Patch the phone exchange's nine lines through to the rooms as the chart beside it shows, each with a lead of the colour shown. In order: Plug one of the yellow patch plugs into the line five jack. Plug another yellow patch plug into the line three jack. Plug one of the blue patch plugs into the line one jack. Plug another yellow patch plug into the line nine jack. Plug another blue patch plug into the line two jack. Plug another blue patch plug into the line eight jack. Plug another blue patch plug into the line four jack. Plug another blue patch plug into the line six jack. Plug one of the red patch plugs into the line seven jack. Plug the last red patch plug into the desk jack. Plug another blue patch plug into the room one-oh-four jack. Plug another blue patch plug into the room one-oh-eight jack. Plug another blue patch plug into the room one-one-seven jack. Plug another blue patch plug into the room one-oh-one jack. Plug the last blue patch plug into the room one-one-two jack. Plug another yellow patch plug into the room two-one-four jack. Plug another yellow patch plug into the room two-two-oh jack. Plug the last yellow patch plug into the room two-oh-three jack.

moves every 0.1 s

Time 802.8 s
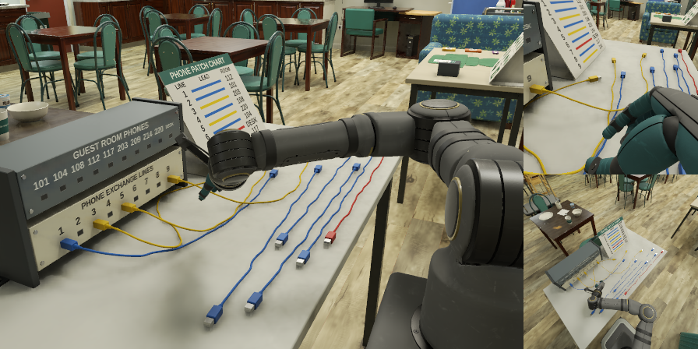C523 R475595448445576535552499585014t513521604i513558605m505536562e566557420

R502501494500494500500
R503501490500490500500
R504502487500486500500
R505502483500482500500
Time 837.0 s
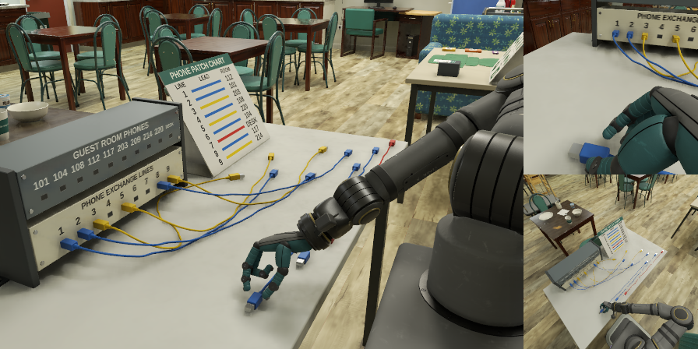C523 R498619406464574443416500554013t512521605i513558605m506536562e604544428

R498509497
R499505499
hold
hold
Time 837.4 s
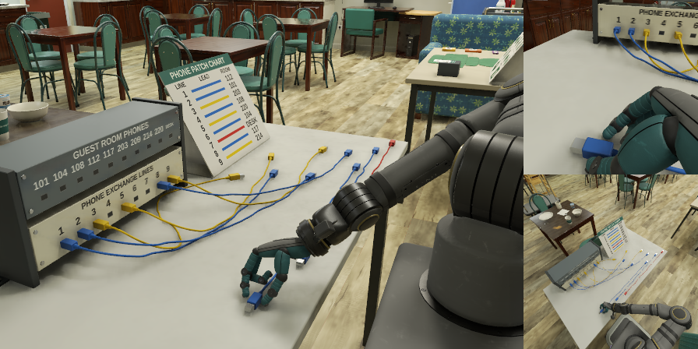C523 R498621406464574444416500554013t512521605i513558605m506536562e604548428

hold
Rt501503500i500499500
Rt501505500i500497500
Rt500505500
Rt500505500i500496500
Rt500505500i500496500
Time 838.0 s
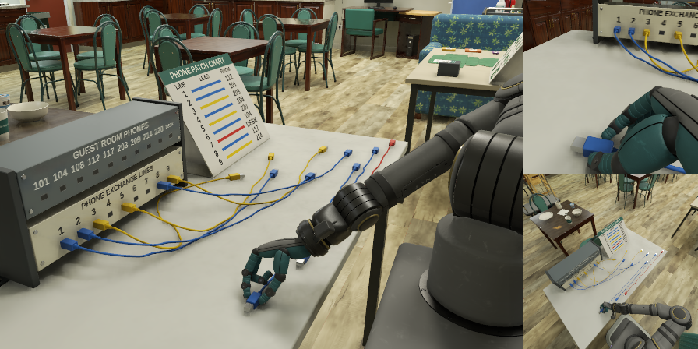C523 R498621406464574444416500554007t513526605i513555605m506536562e604548428

Rt500505500i500496500
Rt500502499i500499499
Rt501505498i501495499m500500499
Rt501509496i502491497m500500497
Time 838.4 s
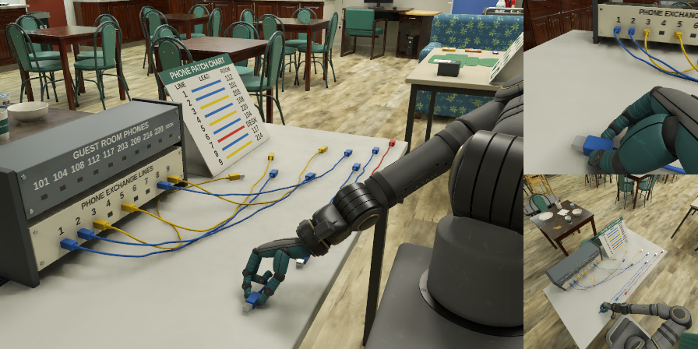C523 R498621406464574444416500554005t513528605i513554605m506536562e604548428

Ri501491498
Rm500500497
Rt500508498m500500497
hold
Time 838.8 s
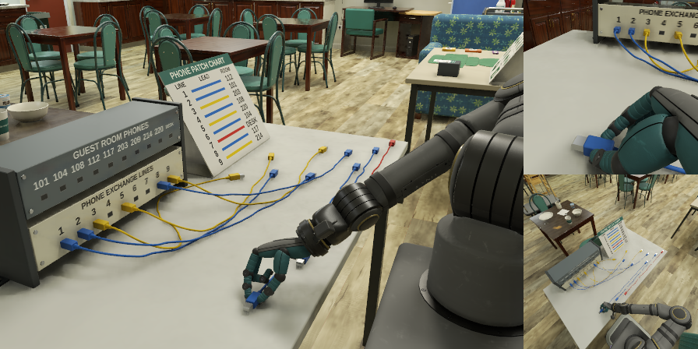C523 R498621406464574444416500554003t513529604i513553605m506536558e604548428

Rm500500497
hold
hold
R499494506500501500500m500500498
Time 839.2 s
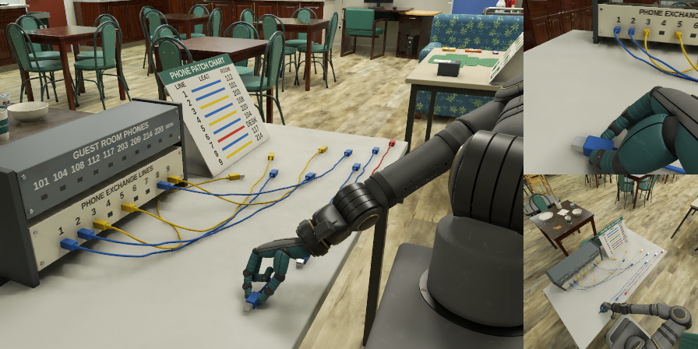C523 R498621406464574444416500554004t513529604i513553605m506537555e604548428

R498488512500502500500
R495481520500506500500
R491477525500511500500m500501499e504491495
R484477527500517500500e510513496
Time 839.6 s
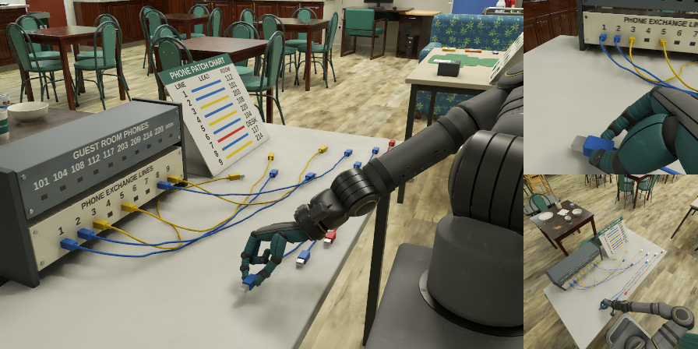C523 R496615412460574447420500560004t513529604i513553605m506537553e604543428

R479480527500520500500e510534499
R475484524500522500500e505551503
R473488521500523500500
R472491518500524500500
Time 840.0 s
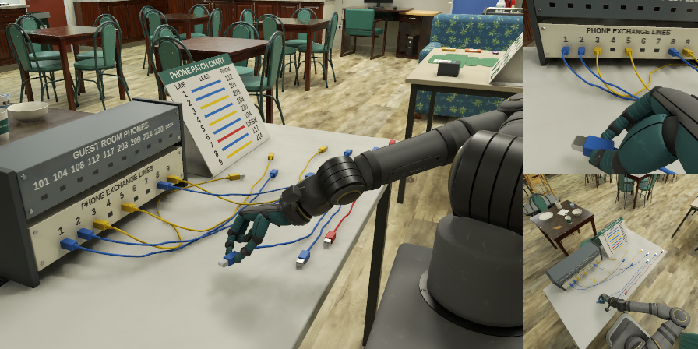C523 R487610420448574458437500577004t513529604i513553605m506538553e606555428

R472493516500525500500
R471494517500525500500
R469495518500525500500
R467496520501525500500e453516517
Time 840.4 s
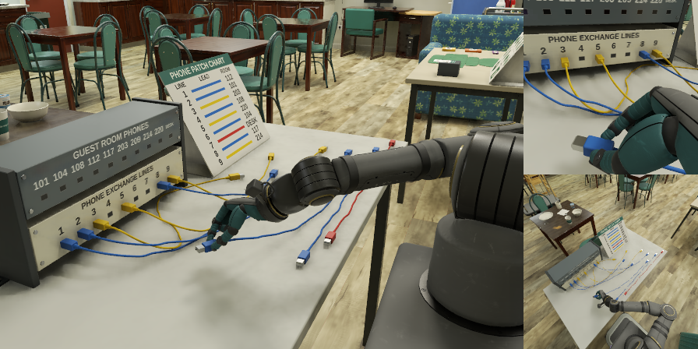C523 R477608426439575473460501592004t513529604i513553605m506538553e597568432

R466496521501524500500
R465496521501524501500
R465496521501524501500e442495512
R464495521501524500500
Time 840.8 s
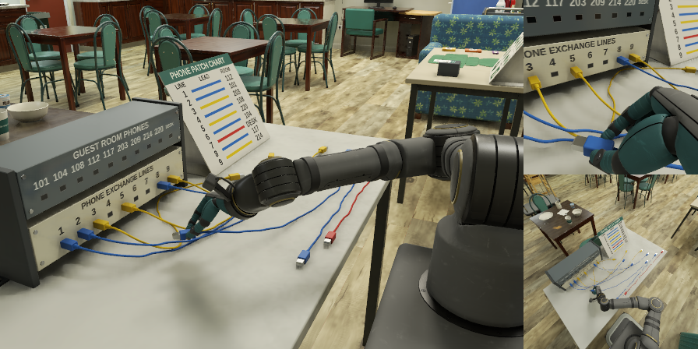C523 R466607434434575491486500599004t513529604i513553605m506538553e580571437

R463495522501524500500
R463495522501524500500
R463498521500524500500
R463500520500524500500e441504488
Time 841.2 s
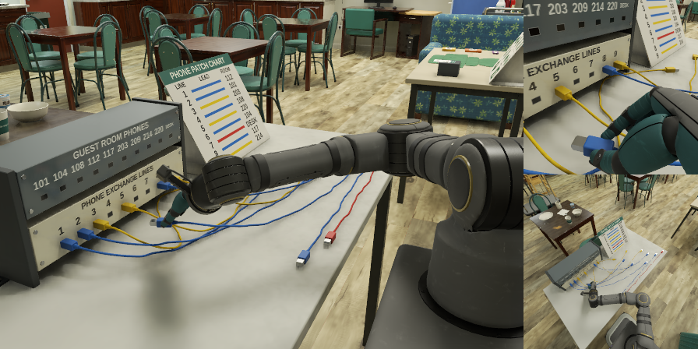C523 R454606442434575509513500599004t513529604i513553605m506538553e560569437

R463502520501524500500e441505483
R463505519501524500500
R463507518501523500500
R466508515501521500500
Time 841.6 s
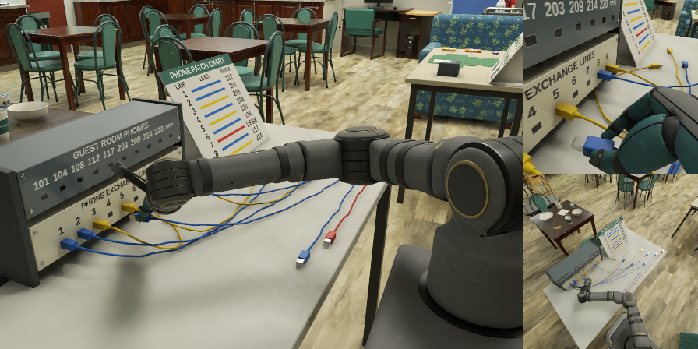C523 R444607448438575524536500593004t512529604i513553605m506538553e541570431

R470509512501518500500
R475508510501513501500
R480508508501508501500
R488505506
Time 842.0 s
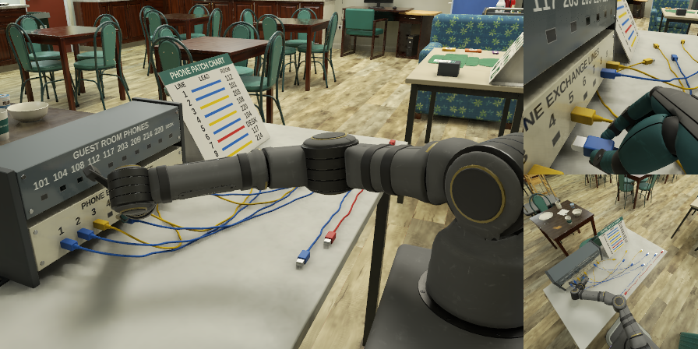C523 R434610452443575535552500585004t512529604i513553605m506538553e527570422

R494502503500502500500
hold
Ri502491497
hold
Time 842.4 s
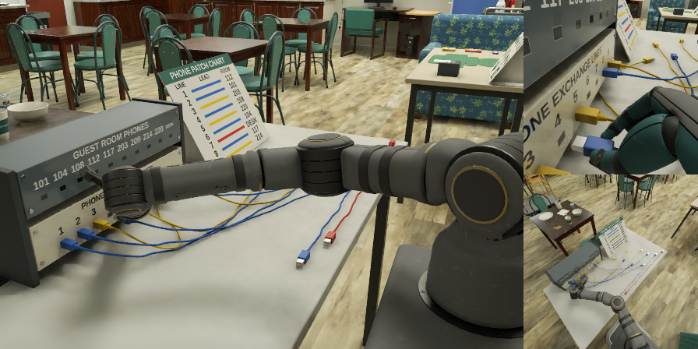C523 R433611453444575536553500585004t512529604i513553605m506538553e525570420

hold
hold
hold
R501500501
hold
